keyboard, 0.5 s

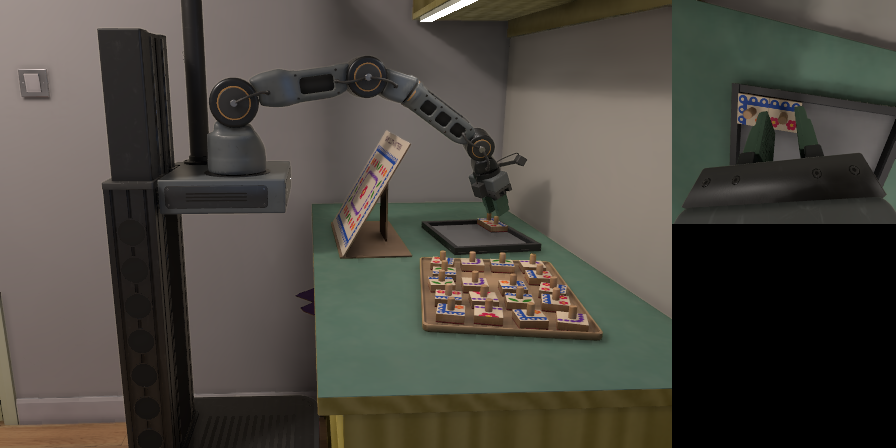R 429 334 1513, 36 91 18, 45 0 -89, 28. Base. Camera 406, 0 24 97, 100 0 0

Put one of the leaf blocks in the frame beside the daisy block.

> a43 r13 s82 e25
